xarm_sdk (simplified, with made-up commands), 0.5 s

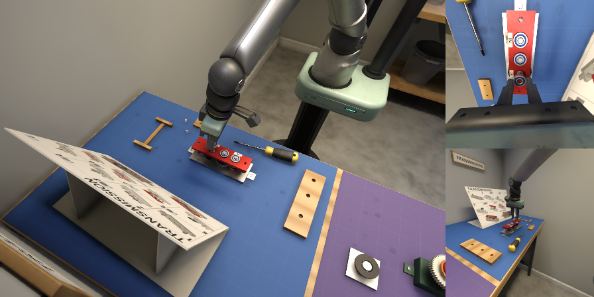R 576 -225 948, 1 -12 -99, 99 11 0, 24. Camera 977 -17 1496, -56 -25 -79, -45 89 5
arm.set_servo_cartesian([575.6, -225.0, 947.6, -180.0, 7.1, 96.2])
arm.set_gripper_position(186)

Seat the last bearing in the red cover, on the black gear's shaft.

arm.set_servo_cartesian([576.3, -225.5, 939.3, -180.0, 7.1, 96.2])
arm.set_gripper_position(1)
